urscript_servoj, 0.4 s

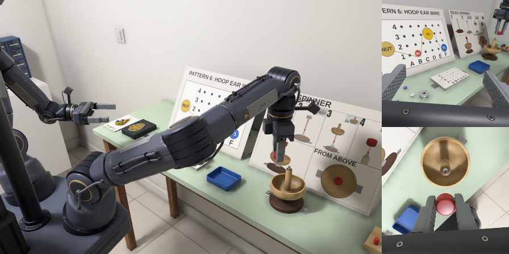R joints 81 42 81 60 -63 99 -143, 383 -615 179, 0 -1 -100, -86 -52 0, 26. L joints -3 16 -7 143 110 61 13, 380 30 201, 50 -86 -7, -87 -50 2, 110. Torso joints 458. Camera -409 -814 696, 75 46 -46, 49 -87 -7
servoj([1.4112, 0.7251, 1.4153, 1.0479, -1.0990, 1.7325, -2.4985]) # right
rq_move(195) # right
servoj([-0.0543, 0.2812, -0.1183, 2.4877, 1.9155, 1.0732, 0.2266]) # left
rq_move(0) # left
set_torso([0.458])

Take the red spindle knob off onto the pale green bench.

servoj([1.6360, 0.7382, 1.5168, 1.4778, -1.0842, 1.5491, -2.3594]) # right
rq_move(255) # right
servoj([-0.0552, 0.2835, -0.1178, 2.4864, 1.9176, 1.0722, 0.2255]) # left
